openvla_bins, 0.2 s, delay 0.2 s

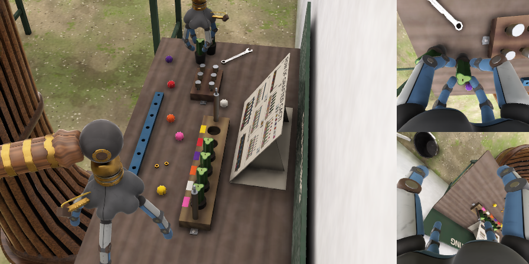R -177 216 1129, 2 71 71, 17 -70 69, 195, tips 0 -110 179, 109 0 179, 0 109 179, -109 0 179. L 7 -379 2124, 1 71 71, 52 60 -61, 54, tips 0 37 179, 37 0 179, 0 -37 179, -37 0 179. Base. Camera 1328, -2 -71 -71

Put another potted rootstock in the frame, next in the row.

128 128 128 128 128 128 255 128 128 128 128 128 128 128 128 128 128 128 128 128 128 128 128 128 128 55 128 127 128 128 128 128 128 129 128 129 128 129 128 128 128
